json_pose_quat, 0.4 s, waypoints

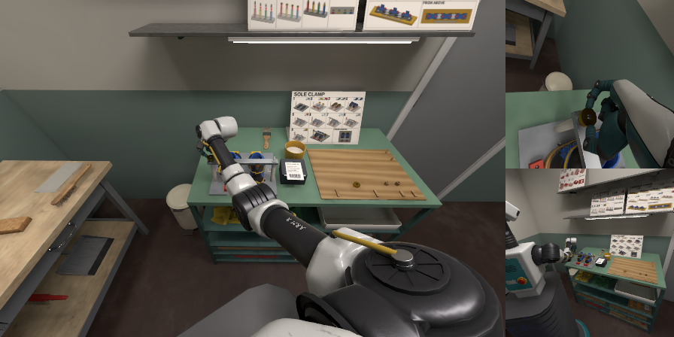R 687 -194 157, 1 -1 -100, 94 33 1, 12, tips 10 29 108, 26 67 109, 6 45 70, -10 42 62, -22 41 56. Base. Head -30 45. Camera 63 -44 710, 61 -35 -71, -50 -87 0
{"arm": {"position": [0.687, -0.194, 0.157], "rotation": [0.008, 0.579, 0.815, -0.003], "gripper": 0.012, "thumb": [0.010, 0.029, 0.108], "index": [0.026, 0.067, 0.109], "middle": [0.006, 0.045, 0.070], "ring": [-0.010, 0.042, 0.062], "little": [-0.022, 0.041, 0.056]}, "base": [0.000, 0.000, 0.000], "head": [-0.524, 0.785]}

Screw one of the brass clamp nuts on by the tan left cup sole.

{"arm": {"position": [0.687, -0.194, 0.156], "rotation": [0.008, 0.580, 0.815, -0.002], "gripper": 0.000, "thumb": [0.020, 0.034, 0.104], "index": [0.019, 0.059, 0.105], "middle": [0.006, 0.045, 0.069], "little": [-0.021, 0.041, 0.056]}, "head": [-0.522, 0.784]}
